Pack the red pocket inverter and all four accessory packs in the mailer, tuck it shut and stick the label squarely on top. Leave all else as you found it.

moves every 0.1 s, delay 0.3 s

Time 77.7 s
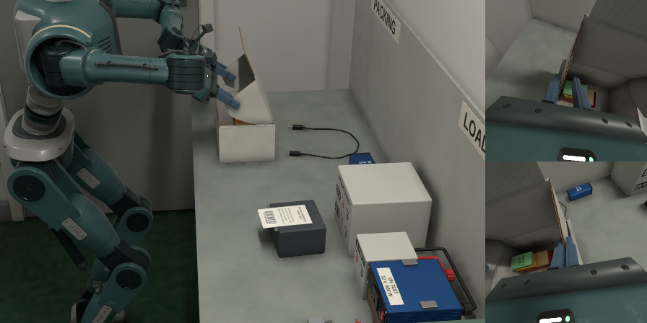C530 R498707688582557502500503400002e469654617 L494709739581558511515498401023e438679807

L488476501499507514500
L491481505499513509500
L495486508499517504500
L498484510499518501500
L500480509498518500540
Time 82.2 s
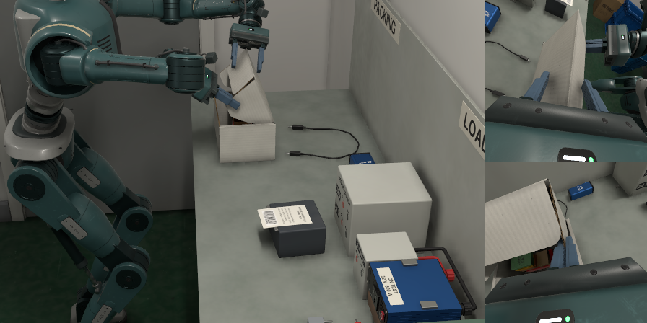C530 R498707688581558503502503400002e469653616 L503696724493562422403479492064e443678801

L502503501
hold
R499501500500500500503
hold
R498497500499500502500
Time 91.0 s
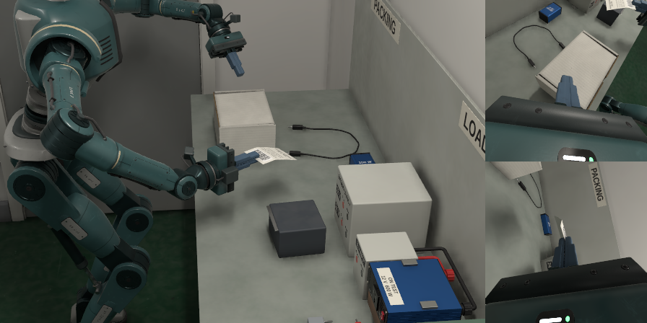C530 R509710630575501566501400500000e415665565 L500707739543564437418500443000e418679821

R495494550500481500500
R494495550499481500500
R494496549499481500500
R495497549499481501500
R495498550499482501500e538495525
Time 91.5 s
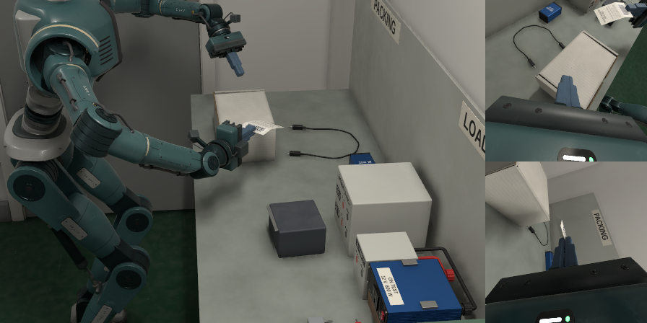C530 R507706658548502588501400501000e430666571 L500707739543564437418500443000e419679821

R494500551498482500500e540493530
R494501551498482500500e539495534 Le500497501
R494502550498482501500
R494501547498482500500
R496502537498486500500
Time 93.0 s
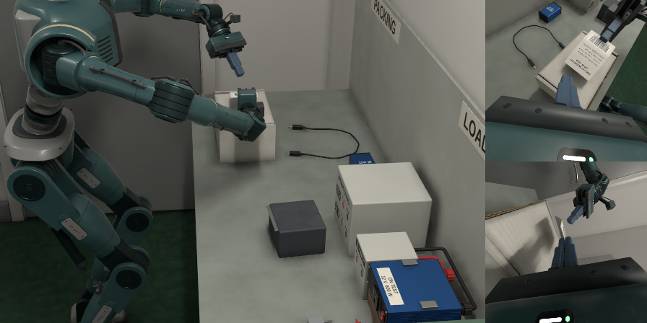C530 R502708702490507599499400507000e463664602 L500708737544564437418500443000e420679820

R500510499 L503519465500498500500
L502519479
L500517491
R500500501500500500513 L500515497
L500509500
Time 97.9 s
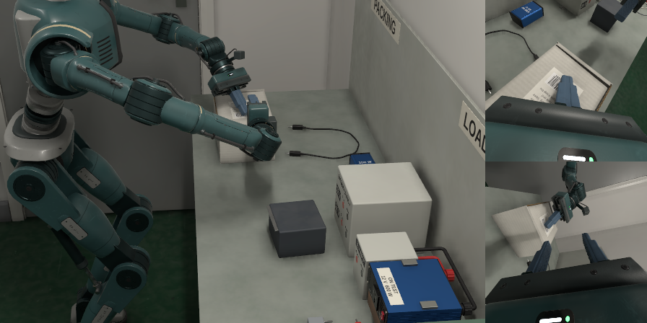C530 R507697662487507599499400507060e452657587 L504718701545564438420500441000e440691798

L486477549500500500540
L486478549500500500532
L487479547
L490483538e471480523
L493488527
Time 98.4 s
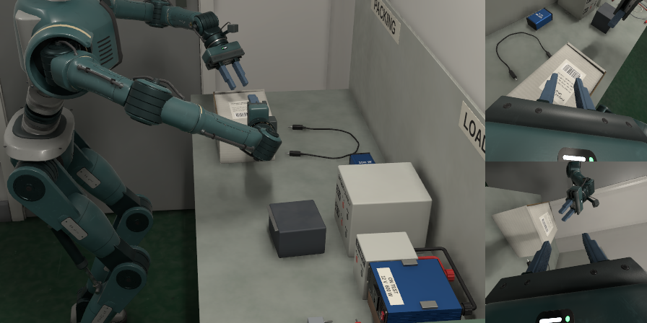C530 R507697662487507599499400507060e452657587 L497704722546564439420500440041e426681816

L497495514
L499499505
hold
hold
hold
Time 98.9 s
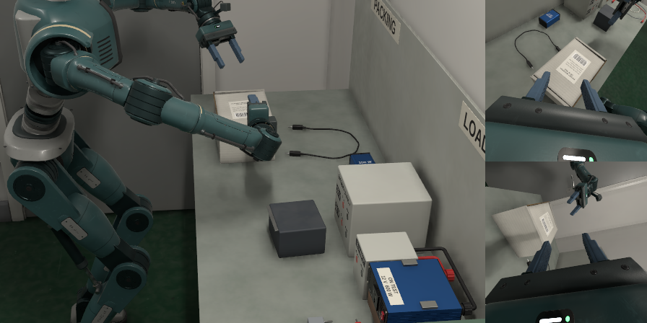C530 R507697662487507599499400507060e452657586 L493698737546564439420501441060e416674823

hold
hold
hold
hold
hold
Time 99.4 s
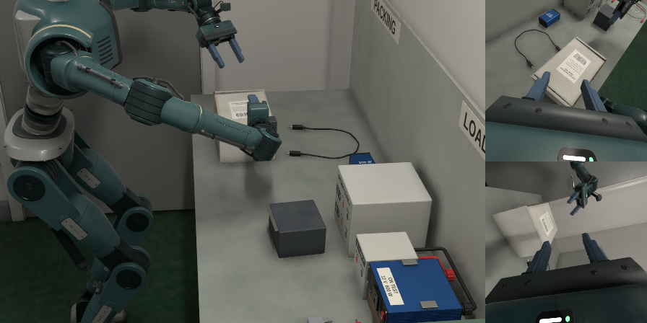C530 R507697662487507599499400507060e452657587 L493698737546564439420500440060e416674823

hold
hold
hold
hold
hold
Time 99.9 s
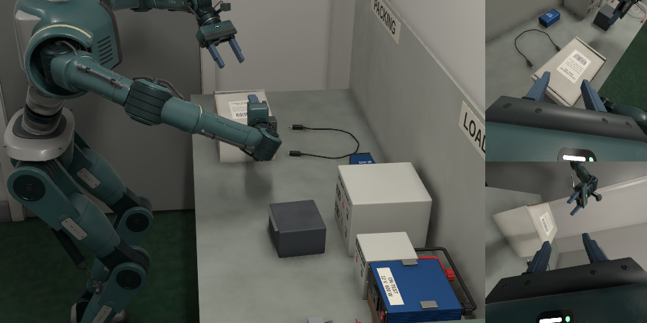C530 R507697662487507599499400507060e452657587 L493698737546564439420500440060e416674823

done
